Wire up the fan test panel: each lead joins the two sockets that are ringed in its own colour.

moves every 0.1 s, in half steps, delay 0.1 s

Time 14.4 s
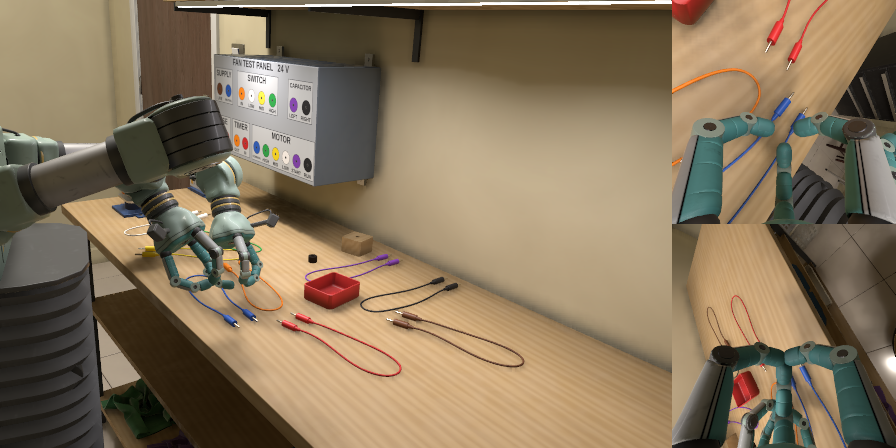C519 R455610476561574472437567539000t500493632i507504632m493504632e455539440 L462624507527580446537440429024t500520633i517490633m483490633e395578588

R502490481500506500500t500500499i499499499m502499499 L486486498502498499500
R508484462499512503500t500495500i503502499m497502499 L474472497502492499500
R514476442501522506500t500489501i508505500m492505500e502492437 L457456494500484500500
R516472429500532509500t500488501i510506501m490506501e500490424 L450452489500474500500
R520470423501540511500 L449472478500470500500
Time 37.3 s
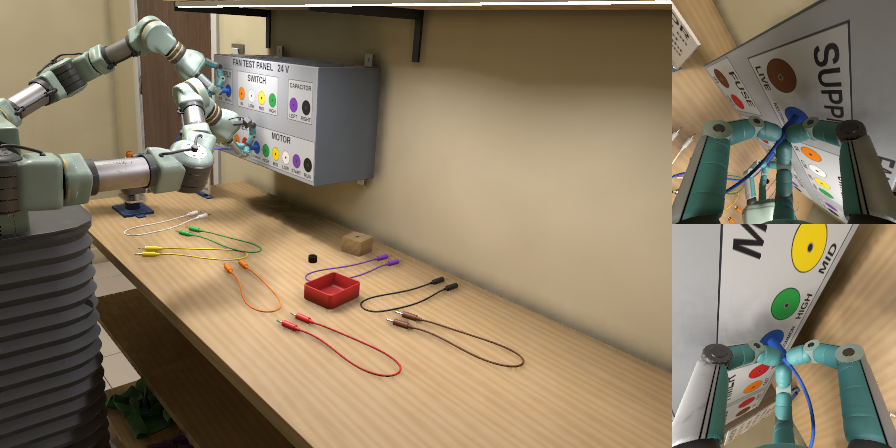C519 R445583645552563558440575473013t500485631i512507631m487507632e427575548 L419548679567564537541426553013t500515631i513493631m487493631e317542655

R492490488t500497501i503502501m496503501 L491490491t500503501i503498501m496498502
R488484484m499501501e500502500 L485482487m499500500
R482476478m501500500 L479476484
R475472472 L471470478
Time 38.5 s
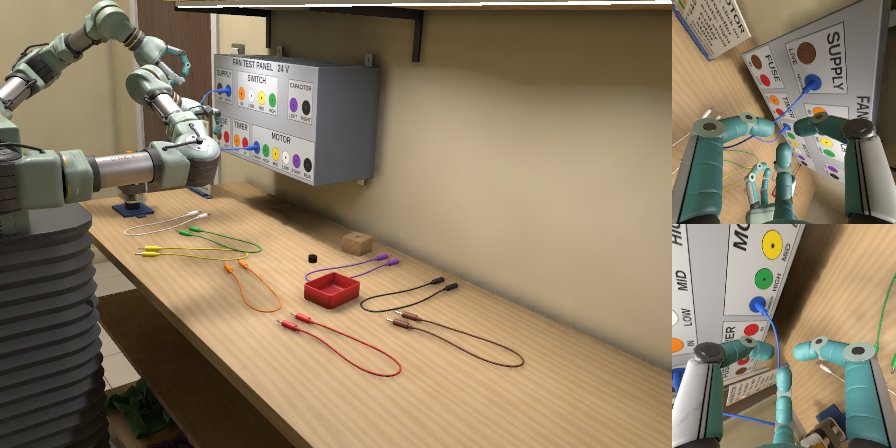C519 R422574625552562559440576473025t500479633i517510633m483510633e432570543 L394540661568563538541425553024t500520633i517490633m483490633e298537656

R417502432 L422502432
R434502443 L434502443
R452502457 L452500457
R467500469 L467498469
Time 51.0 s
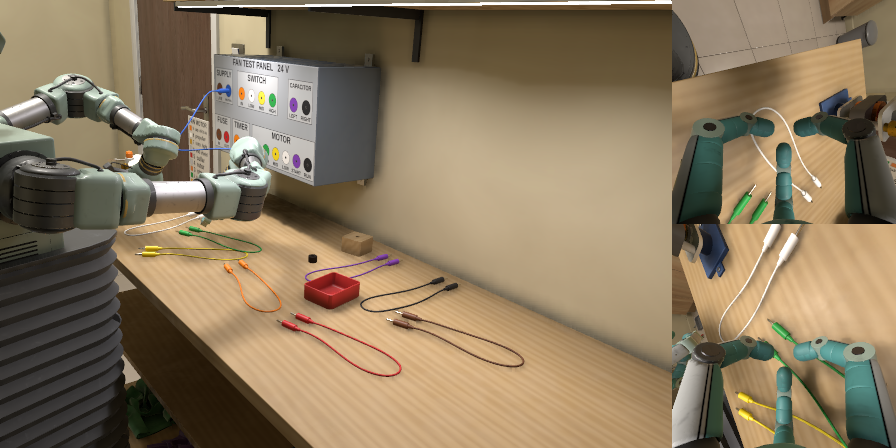C519 R420626616446580528571560464025t500479633i517510633m483510633e458584529 L373618611452580536436440548024t500520633i517490633m483490633e339549614

hold
R492508506
R484520512
R474534520
R472538520500498500500
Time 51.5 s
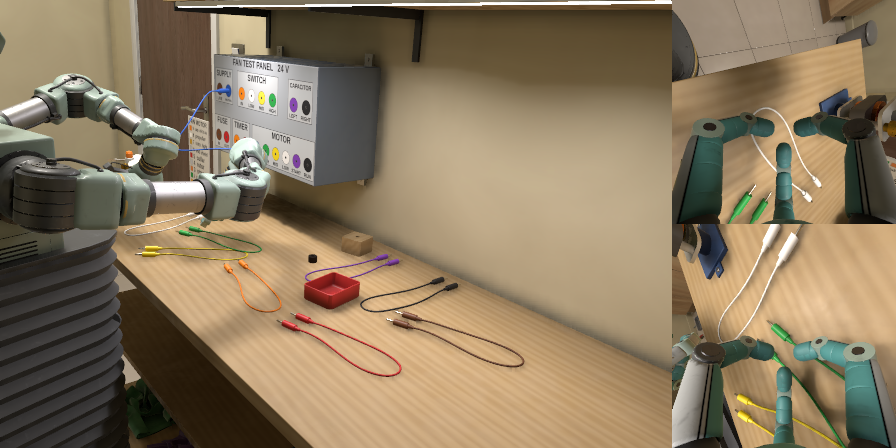C519 R420627617446580528571561464025t500479633i517510633m483510633e457585530 L373618611452580536436440548024t500520633i517490633m483490633e339549614

R471536519
R478528513
R482520509
R488514504t500505500i496498500m504497500
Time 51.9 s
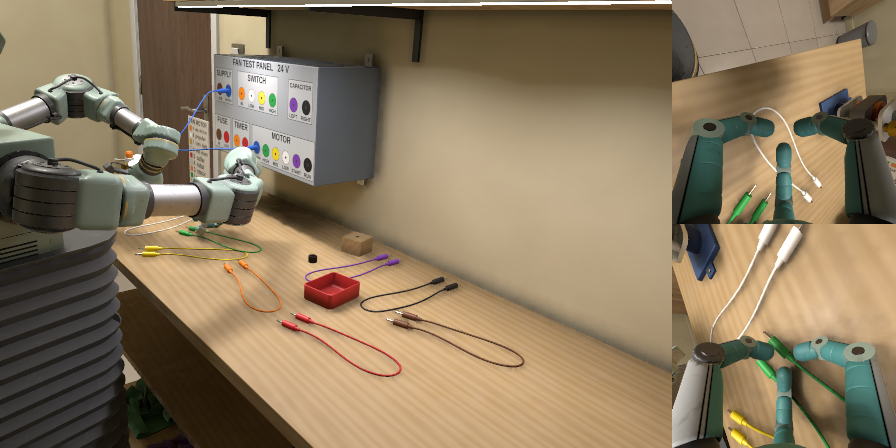C519 R415634621446580527571561464025t500479633i517510633m483510633e452588534 L373618611452580536436440548024t500520633i517490633m483490633e339549614

hold
R496504497t500505500i496497500m505497500
Rt500505500i496497500m505497500
R499500498i496498500m505497500
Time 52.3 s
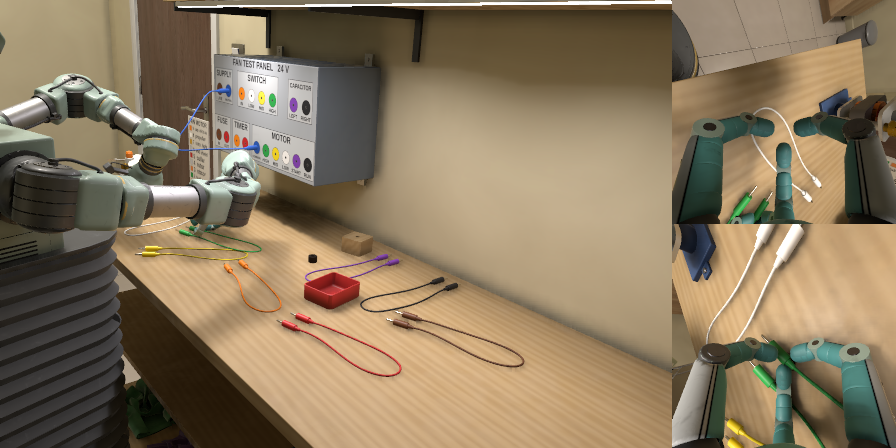C519 R414636622446580527571561464016t500484633i514508633m486508633e451589535 L373618611452580536436440548024t500520633i517490633m483490633e339548614

Rt500505500i495498500m505498500
Rt500500499i499500499m501500499
Rt500503497i495497496m506497495
hold
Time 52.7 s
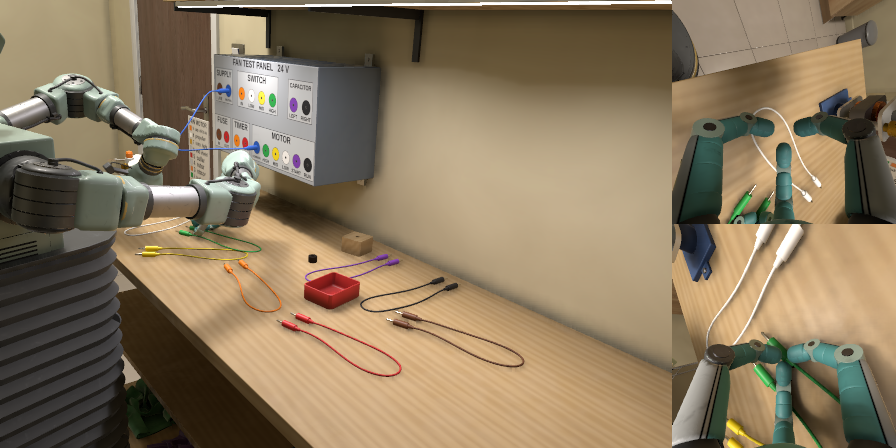C519 R414636622446580527571561464009t500488633i511506634m489506634e451589535 L373618611452580536436440548024t500520633i517490633m483490633e339549614

R498492496t500503498i495498497
R498486496i495498497
R498474496t500502500i494497496m506497496
R498466496t500502500i493497496m507497496
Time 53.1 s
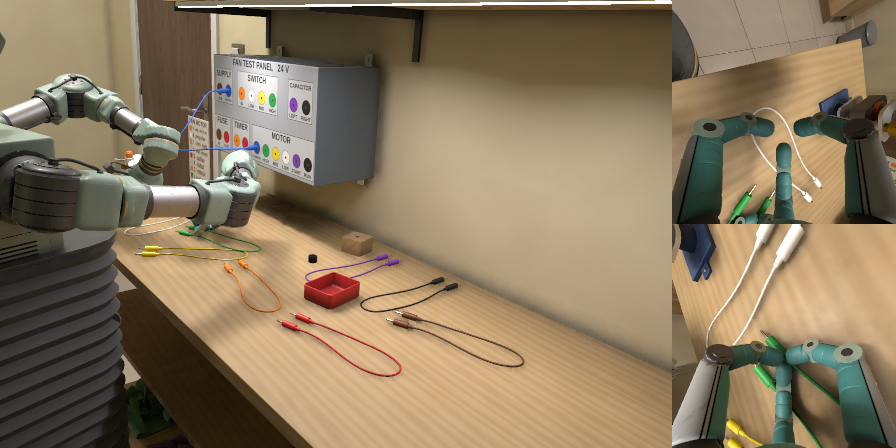C519 R414635621446580527571561464005t500490630i510505632m490505632e451589535 L373618611452580536436440548024t500520633i517490633m483490633e339549614

R499450494i493497495m507497495
R500438487t500503499
R503430456500506500500t500504498i492497494m509496494
R506432421501510502500i491496494
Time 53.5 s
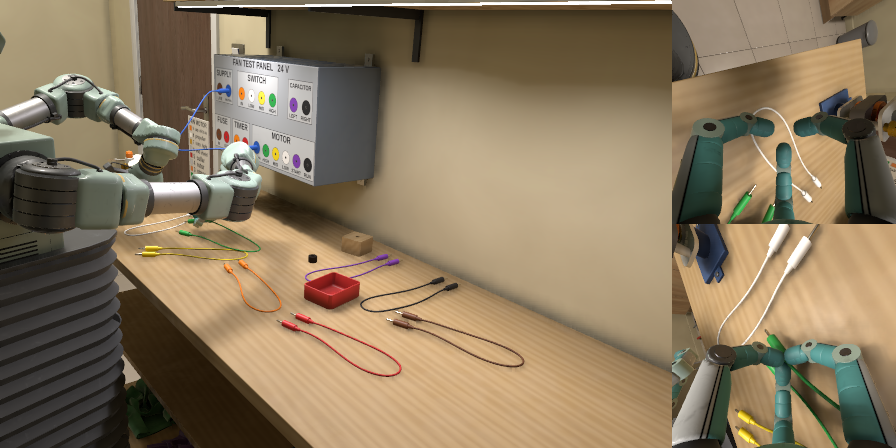C519 R414629621446580527571561464003t500492630i509504632m491504632e453585534 L373618611452580536436440548024t500520633i517490633m483490633e339549614

R509444388499516503500
R512456371500520504500t500504498i489495493m511495492 L502496499
R510468363499522507500t500505497i488495491m512494491 L515490508
R510476363499524507500t500506497e577444366 L531484518500498500500
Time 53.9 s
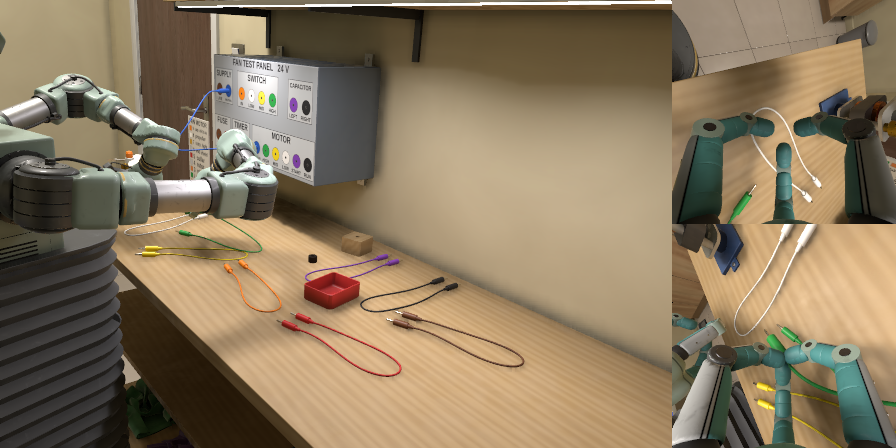C519 R415619606448579532568561459002t500493630i509504632m491504632e466580520 L373618611452580536436440548024t500520633i517490633m483490633e339548614

R510480361499526507500i487494490m513494490e564396363 L560476517500494500500e520494486
R510480361499526507500m514493489e546352363 L587472508500492500500e575492458
R510480359499526507500t500506496i486493489e527350364 L611472490500488500500
R510480363501524506500e506358372 L625476474503486501500
